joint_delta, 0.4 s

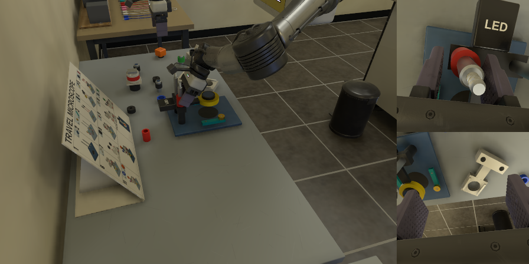R joints 80 29 -80 106 83 -97 76, 489 -84 296, 0 0 -100, 0 -100 0, 94. L joints 78 39 -116 120 30 -70 101, 462 150 121, 52 -1 -86, -1 -100 0, 44. Torso joints 390. Base. Camera 645 1016 694, -21 -74 -64, -96 27 -1

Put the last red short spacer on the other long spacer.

L522517514556521462501500
